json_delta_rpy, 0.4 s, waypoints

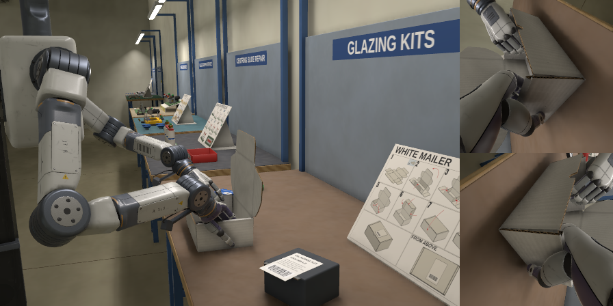R 447 -290 20, 54 -26 -80, 33 94 -8, 5, tips 16 36 123, 20 55 124, 4 56 124, -12 56 122, -27 56 109. L 511 -67 41, 56 -17 -81, 25 97 -3, 14, tips 14 -35 122, 21 -65 125, 4 -64 124, -12 -62 121, -28 -62 109. Base. Camera -102 -1285 480, 48 86 -18, 87 -49 -3

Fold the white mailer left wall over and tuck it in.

{"right": {"position": {"x": 0.4, "y": -0.9, "z": -5.1}, "rotation": {"roll": -0.2, "pitch": 0.4, "yaw": 0.0}, "grip": 0.00, "thumb": {"thumb_x": 2.6, "thumb_y": 16.8, "thumb_z": -6.1}, "index": {"index_x": 0.2, "index_y": -5.3, "index_z": -2.1}, "middle": {"middle_x": 0.1, "middle_y": -1.2, "middle_z": -0.4}, "ring": {"ring_x": -0.3, "ring_y": -1.1, "ring_z": -0.1}, "little": {"little_x": -0.1, "little_y": 0.3, "little_z": 0.0}}, "left": {"position": {"x": 4.7, "y": 0.1, "z": -4.9}, "rotation": {"roll": -0.2, "pitch": 0.1, "yaw": 0.2}, "grip": 0.20, "thumb": {"thumb_x": 0.2, "thumb_y": 1.7, "thumb_z": -0.2}, "index": {"index_x": -0.8, "index_y": -2.0, "index_z": 0.0}, "middle": {"middle_x": 0.0, "middle_y": -2.7, "middle_z": -0.1}, "ring": {"ring_x": 0.1, "ring_y": -2.9, "ring_z": 0.0}, "little": {"little_x": 0.0, "little_y": -3.1, "little_z": 0.0}}}
